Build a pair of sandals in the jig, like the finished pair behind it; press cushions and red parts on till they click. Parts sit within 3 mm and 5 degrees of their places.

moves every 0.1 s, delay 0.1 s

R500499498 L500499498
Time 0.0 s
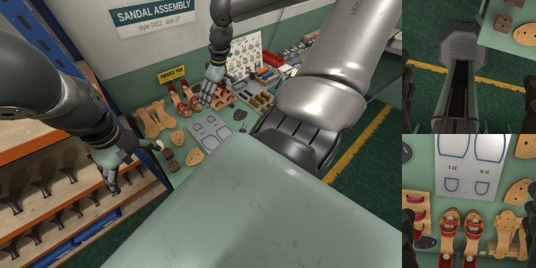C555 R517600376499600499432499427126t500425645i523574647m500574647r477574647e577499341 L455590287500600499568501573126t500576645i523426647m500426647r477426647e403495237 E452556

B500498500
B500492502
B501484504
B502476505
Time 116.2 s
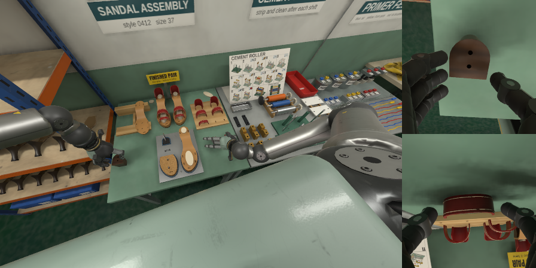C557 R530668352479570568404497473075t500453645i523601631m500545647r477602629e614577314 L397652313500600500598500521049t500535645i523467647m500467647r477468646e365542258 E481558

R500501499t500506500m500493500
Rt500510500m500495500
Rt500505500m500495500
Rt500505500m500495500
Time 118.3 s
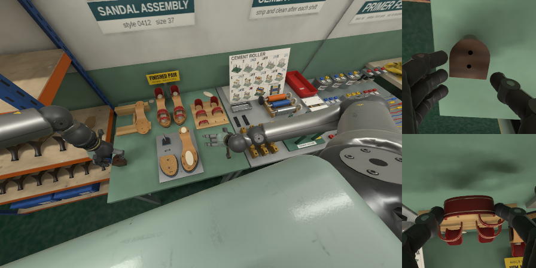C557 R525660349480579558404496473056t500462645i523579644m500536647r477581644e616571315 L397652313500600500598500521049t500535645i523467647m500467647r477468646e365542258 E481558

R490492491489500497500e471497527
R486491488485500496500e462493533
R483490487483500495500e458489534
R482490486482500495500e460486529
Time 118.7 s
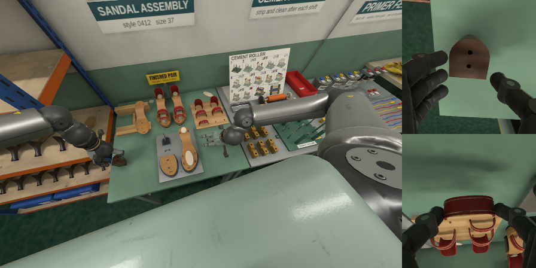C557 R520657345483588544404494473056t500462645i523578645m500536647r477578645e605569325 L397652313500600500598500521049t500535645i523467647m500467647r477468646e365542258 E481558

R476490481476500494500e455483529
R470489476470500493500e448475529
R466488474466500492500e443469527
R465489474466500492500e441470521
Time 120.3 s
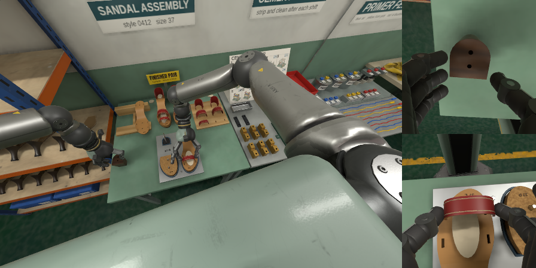C557 R485651315509571430402493480056t500462645i523578645m500536647r477578645e538556342 L397652313500600500598500521049t500535645i523467647m500467647r477468646e366542257 E481558

hold
R502500500
hold
hold
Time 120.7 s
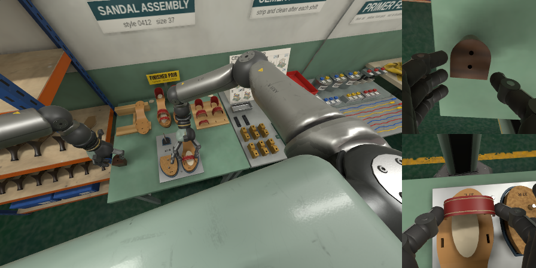C557 R485651315509571430402493480056t500462645i523578645m500536647r477578645e538556342 L397652313500600500598500521049t500535645i523467647m500467647r477468646e366542257 E481558

R502499499
hold
R502501498500499499500
R502507497499499498500
R503511496498500497500
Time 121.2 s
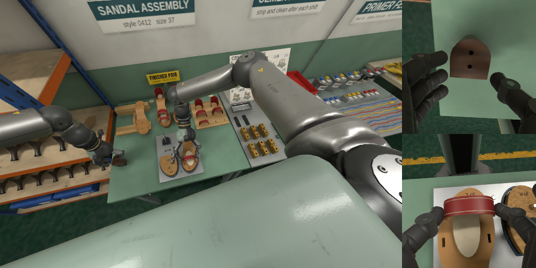C557 R485652315509571430402493480056t500462645i523578645m500536647r477578645e538556342 L397652313500600500598500521049t500535645i523467647m500467647r477468646e366542257 E481558

R503512497499500497500
R502511498500499498500
R502508498
R502505498500500500500
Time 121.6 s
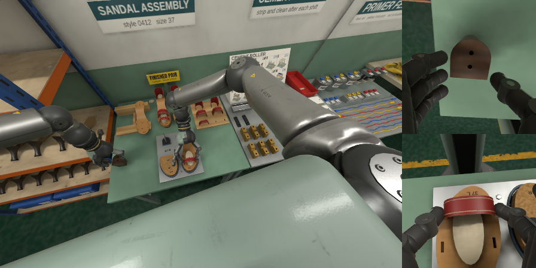C557 R486657314513570429402497479056t500462645i523578645m500536647r477578645e533560341 L397652313500600500598500521049t500535645i523467647m500467647r477468646e366542257 E481558

R502503499
R502503499
R501503499
R501503499
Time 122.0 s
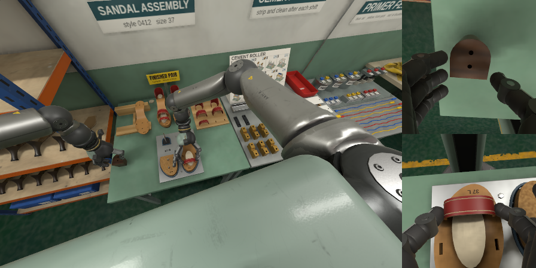C557 R486659314513569429402497479056t500462645i523578645m500536647r477578645e532561340 L397652313500600500598500521049t500535645i523467647m500467647r477468646e366542257 E481558

hold
hold
hold
R501500499t500507499m500489498
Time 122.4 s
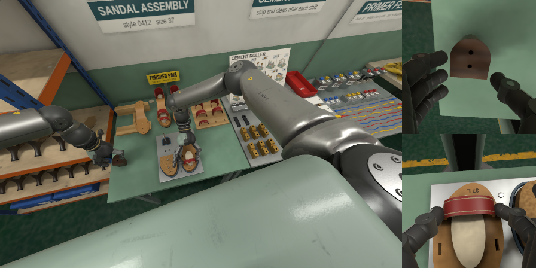C557 R486659314512570429402496479056t500462645i523578645m500536647r477579644e533562340 L397652313500600500598500521049t500535645i523467647m500467647r477468646e366542258 E481558

Rt500503500m500496500
Rt500499500m500501500r500501500
R502500499r500501500
Rt500499500m500501500r500500499
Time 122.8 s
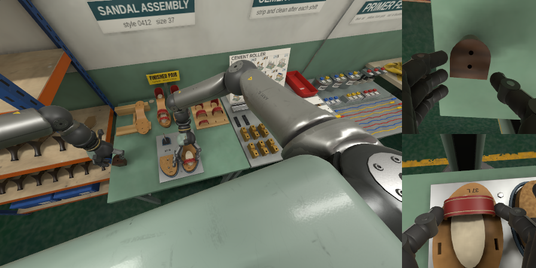C557 R486659314512570429402496479058t500462645i523578645m500537647r477579644e532562340 L397652313500600500598500521049t500535645i523467647m500467647r477468646e366542258 E481558

Rt500499500r500499500
Rt500497500m500502500r500499500
R501498499t500493500i500507496m500505500r500504498
R501491499t500495500i500514492r500512494
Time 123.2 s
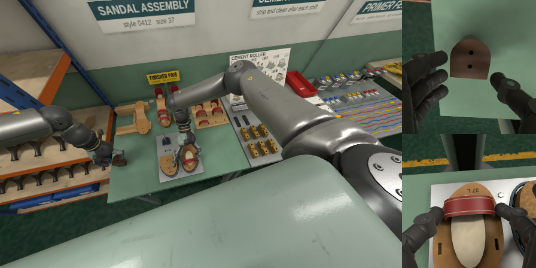C557 R486659314512569429402496479060t500460645i523578645m500538647r477580644e533562340 L397652313500600500598500521049t500535645i523467647m500467647r477468646e366542257 E481558

R502483499i500514492r500520488
R502478499i500513491
R501477499i500512491r500511492e501481503
R501478499i500510492e499479503
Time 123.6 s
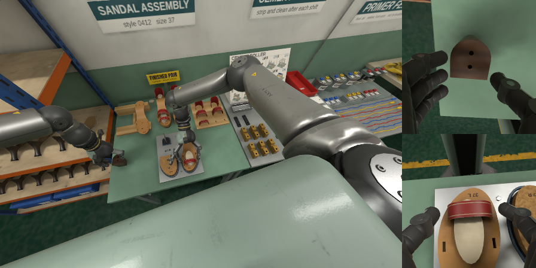C557 R486653314513570429402497479069t500456645i523592637m500543647r477597634e535558341 L397652313500600500598500521049t500535645i523467647m500467647r477468646e366542257 E481558

R501480499i500506495r500503497e501483501
R501487499i500504497e500490500
Rr500503497
hold
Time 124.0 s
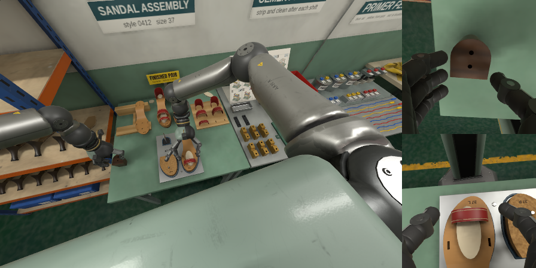C557 R486646314513570429402497479069t500455645i523602630m500543647r477600632e536551342 L397652313500600500598500521049t500535645i523467647m500467647r477468646e366542257 E481558

hold
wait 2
Rt500495501i500496504m500505501r500499500
Rt500485503i500487510m500515502r500491507
Rt500478502i500480514m500520501r500485510
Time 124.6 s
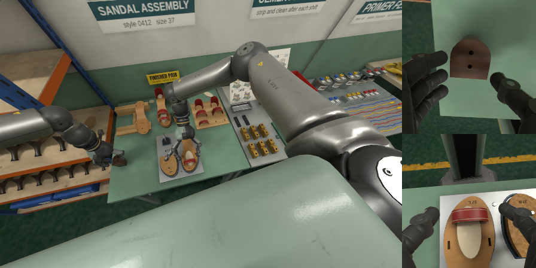C557 R486646314513570429402497479071t500455645i523602629m500544647r477599632e536551342 L397653313500600500598500521049t500535645i523467647m500467647r477468646e366542257 E481558

Rt500476500i500478513m500525499r500480511
Ri500482509m500519498r500485507
Rt500488497r500493502
Rm500504499
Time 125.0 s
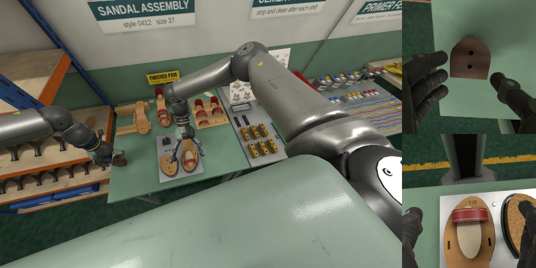C557 R486646314513569429402497479121t500431647i523580644m500570648r477576648e536551342 L397653313500600500598500521049t500535645i523467647m500467647r477468646e366542257 E481558

hold
R502499499501500500500t500500499i500497501m500498500r500499499
R502499498508500502500t500504500i500494501m500495500r500495500
R502498496516500504500t500508500i500491500m500492500r500491500
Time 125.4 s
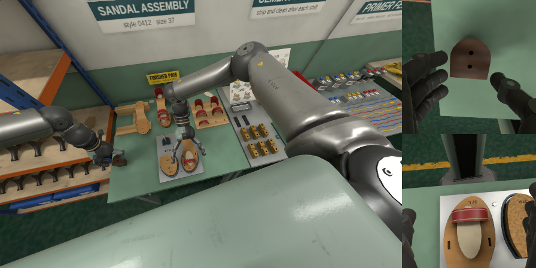C557 R486646314513570430402497479126t500426645i523574646m500574647r477574646e536551342 L397653313500600500598500521049t500535645i523467647m500467647r477468646e366542257 E481558

R503497494524500505500t500510500i500489500m500490500r500489500
R503498494531500507500t500510500i500489500m500489500r500489500
R502498494534500508500t500508500i500490500m500489500r500489500
R502498494533500507500t500506500i500489500m500490500r500489500e502485500
